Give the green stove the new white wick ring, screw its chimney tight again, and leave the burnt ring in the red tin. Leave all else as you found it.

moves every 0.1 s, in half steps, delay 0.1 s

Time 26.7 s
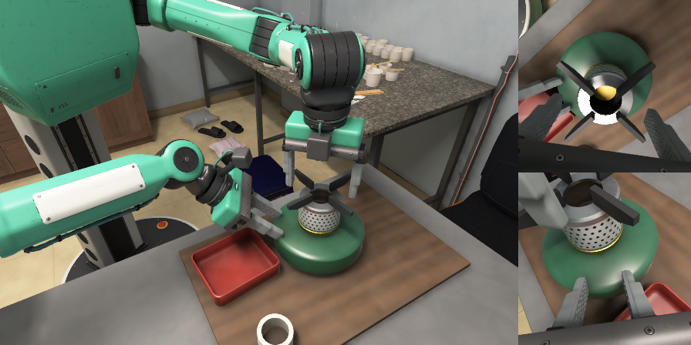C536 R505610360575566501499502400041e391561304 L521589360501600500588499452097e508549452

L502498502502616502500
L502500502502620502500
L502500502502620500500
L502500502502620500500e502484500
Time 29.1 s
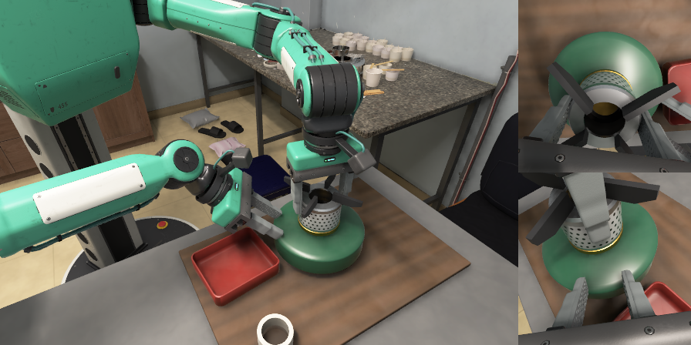C536 R505610360575566501499502400041e391561304 L521601361500600501409500459074e508550453

L500498500498390498500
L500498500498390498500
L500498500496390500500e498508498
L500498500496390500500
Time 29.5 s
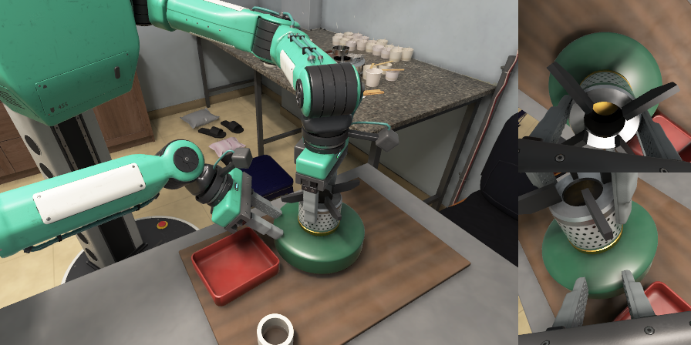C536 R505610360575566501499502400041e391561304 L521601361500600501468501405074e508553453

L500496500498390500500
L500496500496394498500
L500494500496408498500e498508500
L500492500496426498500
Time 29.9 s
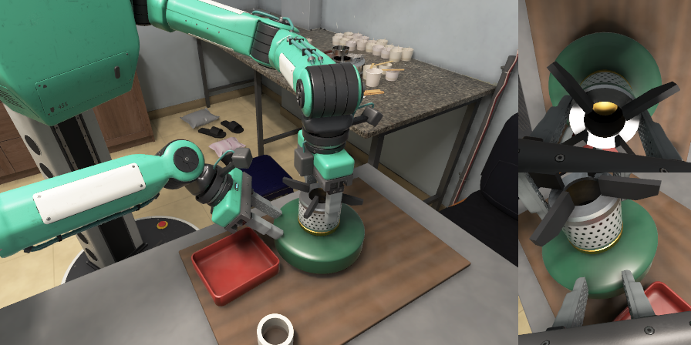C536 R505610360575566501499502400041e391561304 L521601361500600501551501414074e507555452

L500492502496444500500
L502496502498460500500
L502498502500478500500
hold
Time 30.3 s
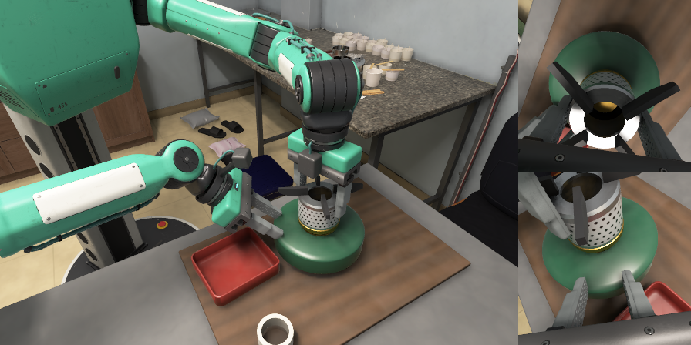C536 R505610360575566501499502400041e391561304 L521600360500600500574499433074e507556452

hold
L502482502500500500500
R502522498 L502462504
R502510498 L505448512
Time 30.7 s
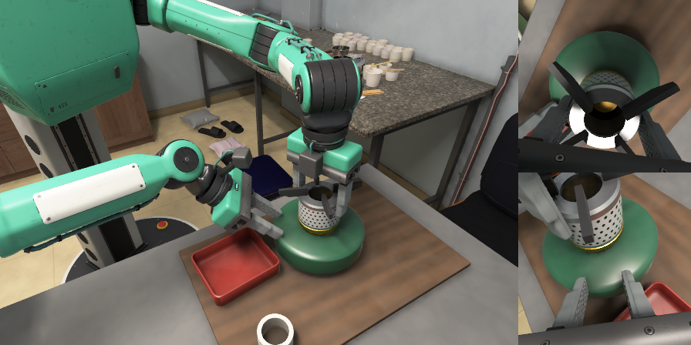C536 R505610360575566501499502400041e391561304 L521597360501600500575500434074e507555452

R504492498 L511446527
R506466499497504506500 L525460558e527482548
R510440499497506510540 L536480587e533496577
R513442505502510522540 L544492608e533506593
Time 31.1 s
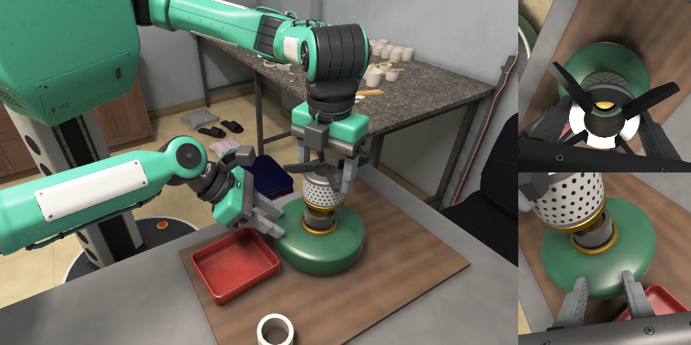C536 R506604360571570499497501400046e394556304 L527588371501600500575499434074e512552463

R518456502505514534540 L547496614e527510596
R524474502508516541522 L549496612e521508594
R526486500508518545500 L546496608e516502591
R526490502508520547500 L541496599
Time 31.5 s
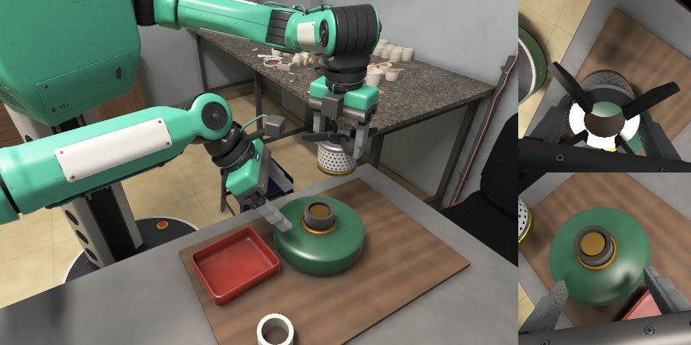C536 R511598360548587496485504401090e408545310 L537588395501600500575499434074e517553484

R524488502508520547500 L536496585
R524488502508518547500 L526496562
R522488502508518545500 L516496541
R518490502507516537500 L506496520
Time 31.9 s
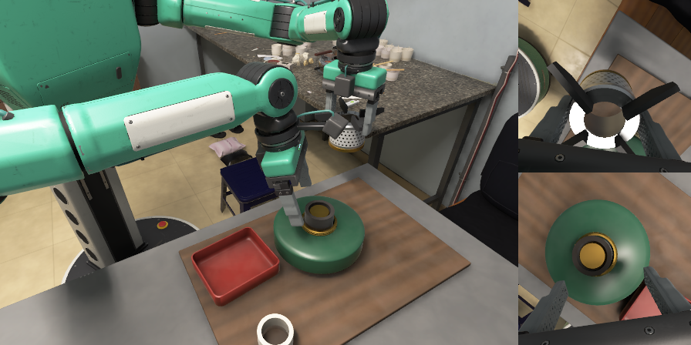C536 R517596360518598497472502404090e424540323 L544588408500600500575499434074e518554497

R514490501505512530500
R506494499503506516500
R498498500500502504500
hold
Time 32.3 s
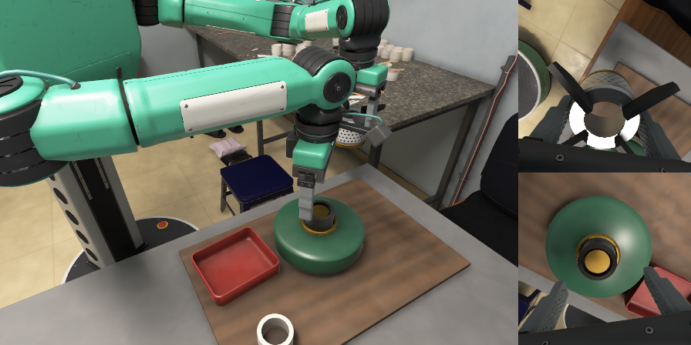C536 R520595361500600500465500406090e431539331 L544588410500600500575500434074e518553497

R496498498
hold
hold
L496498498
R496498498
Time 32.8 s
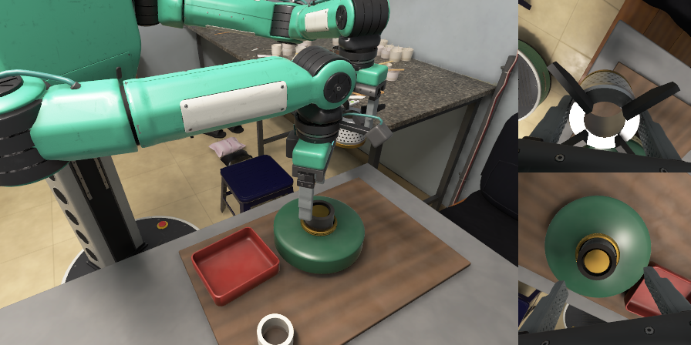C536 R519595361500600500465500406090e430539331 L544588410500600500575500434074e518554497

hold
hold
L498496498
hold
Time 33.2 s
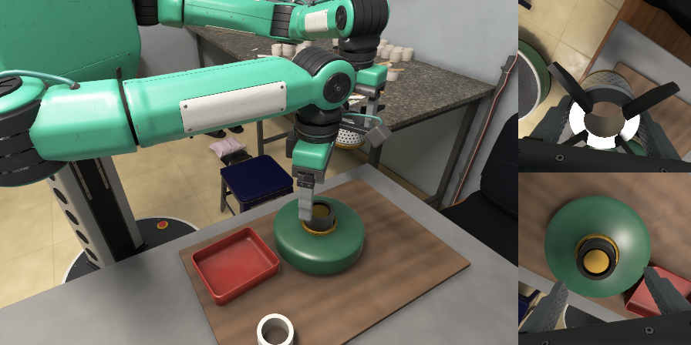C536 R519595360500600500465500406090e430539330 L544588409500600500575500434074e518554497

R500504500500500500486
R506512501 L496496500
R512520503
R516528503
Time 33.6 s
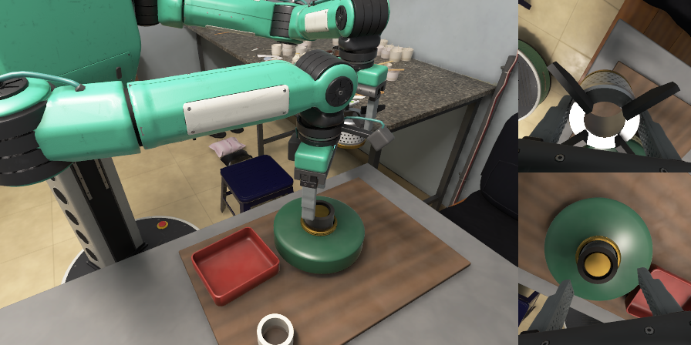C536 R521597361500600500465500406076e432540332 L544588409501600500575499434074e518554497

R514532503
R506532501
R498528500
R496526498
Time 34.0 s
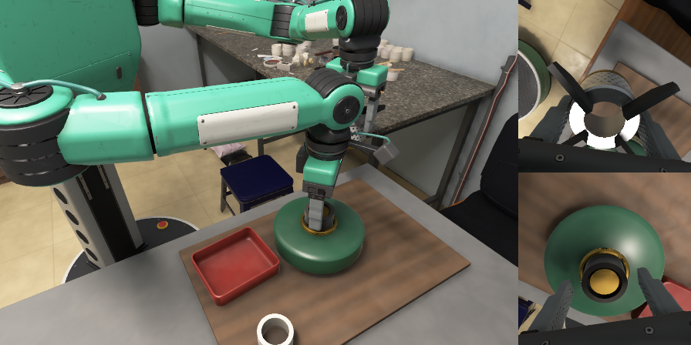C536 R523604361500600500465500406076e433544335 L544588409500600500575500434074e518554497

R498516498
R498506500
R496500500
R496498500500500500474
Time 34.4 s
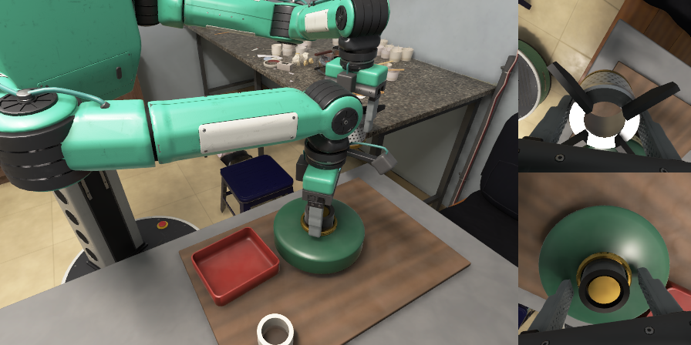C536 R524607361500600500465500406076e433545335 L544588409500600500575500434074e518554497

hold
hold
hold
hold
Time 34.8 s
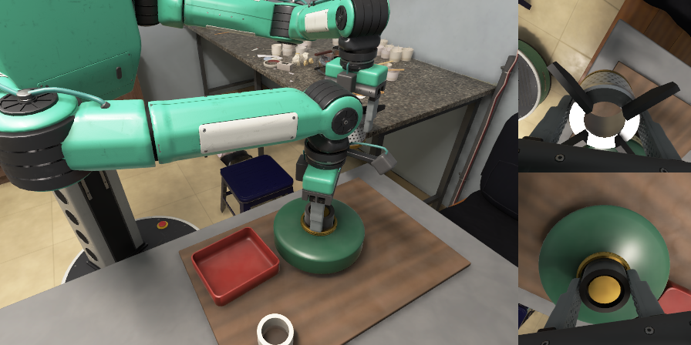C536 R524607361500600500465500406052e434545336 L544588409500600500575500434074e518554497

hold
R496482498500500500497
R496466498
R496452498
R490448497
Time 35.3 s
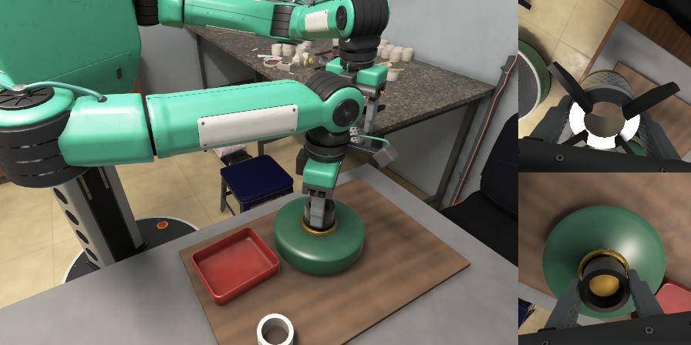C536 R523601361500600500465500406052e433542335 L544588410500600500575500434074e518554497

R467462489
R440484481
R417500472
R403506467
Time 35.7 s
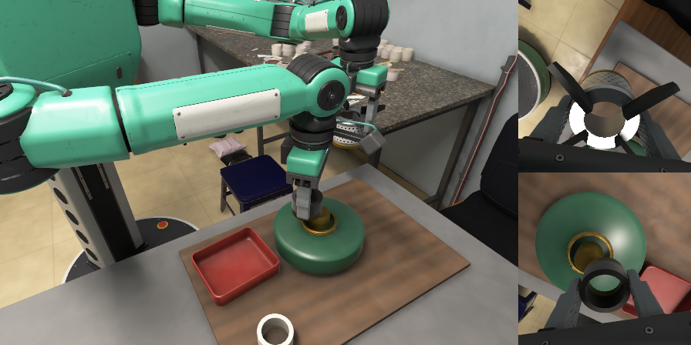C536 R513597357500600499465499406052e425540324 L544588409500600500575500434074e518554497

R396510465
R397510467
R405508471
R419508473
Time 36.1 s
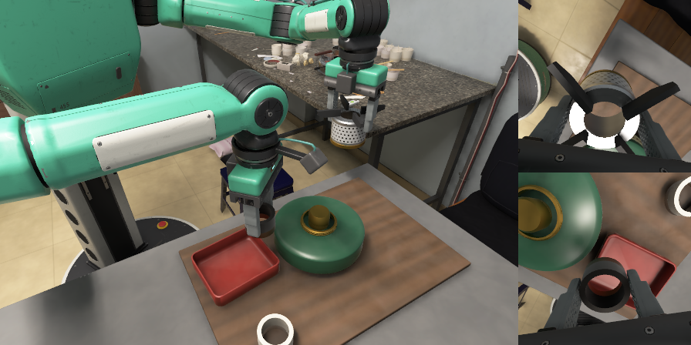C536 R492599350501600499465500406052e408541309 L544588409500600500575500434074e518554497

R440506481
R459504488
hold
R492500499
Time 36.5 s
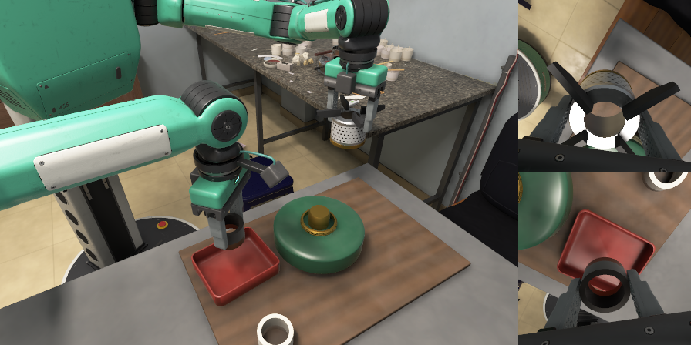C536 R483600347500600499465500406052e400542305 L544588409501600500575500434074e518554497

hold
hold
R502512500
R506530499
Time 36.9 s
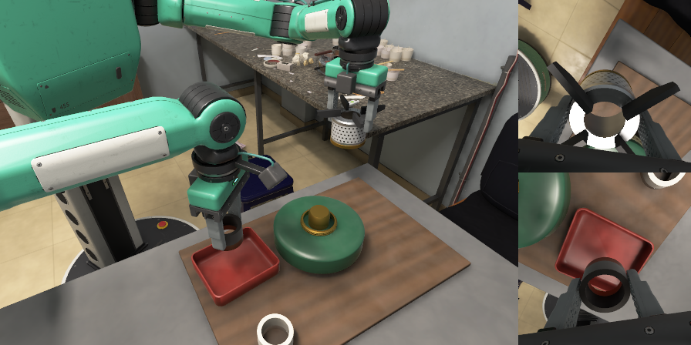C536 R483602347500600500465500406052e400542305 L544588409501600500575500434074e518554497

R506552499
R504564500
R502562500
R500548500
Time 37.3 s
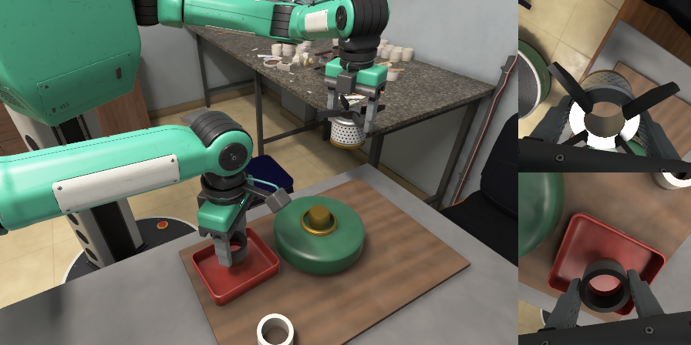C536 R484614347500600500465500406052e401548306 L544588409501600500575500434074e518554497

R498534500
R496522500
R498510500
hold
